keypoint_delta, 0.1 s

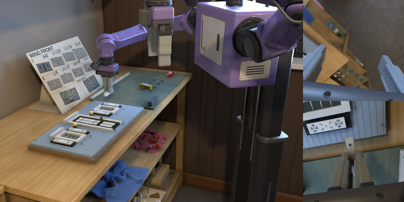R -202 516 1440, 0 100 0, -93 0 36, 11. L 17 204 817, 0 100 0, 24 0 -97, 94. Base. Camera 600, 0 37 93, 100 1 0

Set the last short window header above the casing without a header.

R470502446488500503508500496 L500500500500500500500500500 B500500500
